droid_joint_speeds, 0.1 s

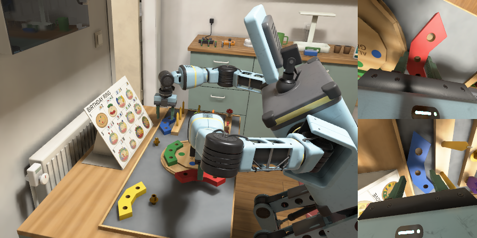R joints 126 31 -92 56 91 -87 111, 684 -286 65, 1 1 -100, -100 -8 -1, 62. L joints 144 41 -110 125 -84 76 86, 429 163 77, 1 1 -100, -9 100 1, 44. Torso joints 248. Base. Camera 330 1111 781, 18 -88 -45, -98 -21 3

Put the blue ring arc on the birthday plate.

[0.00, 0.00, 0.00, 0.01, 0.00, 0.00, 0.00, 0.44, -0.09, -0.37, 0.12, -0.03, 0.05, -0.02, -1.06, 0.69, -0.001, 0.000, 0.000, 0.00]
